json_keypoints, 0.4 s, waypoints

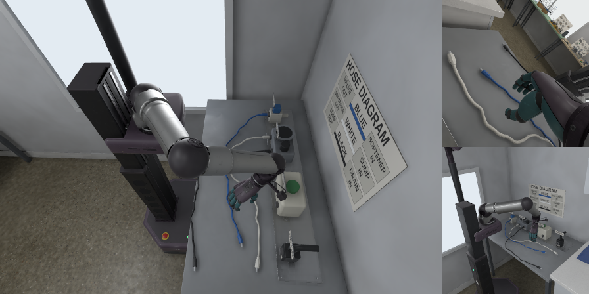R 413 -226 98, 1 -1 -100, -89 -45 0, 51, tips 15 14 124, 21 79 125, 4 80 125, -12 80 121, -28 81 109. Base. Camera 364 -591 975, -6 60 -80, 100 5 -4
{"arm": {"points": [412.1, -224.9, 218.4, 444.4, -210.0, 98.4, 381.3, -241.6, 98.3], "thumb": [14.9, 13.9, 124.5], "index": [21.1, 79.2, 125.4], "middle": [4.4, 79.8, 124.9], "ring": [-12.3, 80.3, 121.4], "little": [-27.8, 81.4, 109.1]}, "base": [0.0, 0.0, 0.000]}

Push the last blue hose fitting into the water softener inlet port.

{"arm": {"points": [393.8, -320.9, 179.9, 428.2, -311.7, 60.1, 360.7, -331.9, 59.8], "thumb": [15.0, 13.3, 124.5], "index": [20.9, 79.9, 125.1], "middle": [4.5, 79.8, 124.9], "ring": [-12.3, 80.4, 121.4], "little": [-27.8, 81.5, 109.1]}}
